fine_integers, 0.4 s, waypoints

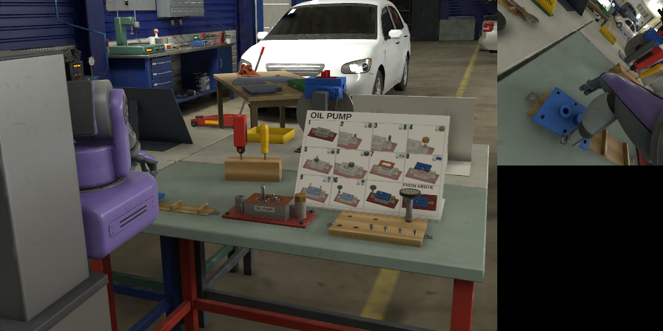R 644 244 58, 0 0 -100, 100 -7 0, 93, tips 15 -7 122, 24 101 120, 6 102 123, -9 31 78, -19 33 70. Base. Camera -775 -639 563, 90 34 -27, 34 -94 -3
64426,24438,5758,-23019,-21369,-42,9272,1513,-662,12225,2379,10069,12008,616,10152,12308,-853,3111,7814,-1851,3262,7041,0,0,0

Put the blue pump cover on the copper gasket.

63342,24214,3019,-22840,-21566,-19,8039,1520,31,12230,2376,9536,12148,612,9474,12307,-861,3128,7751,-1809,3292,7094,-66,5,-1
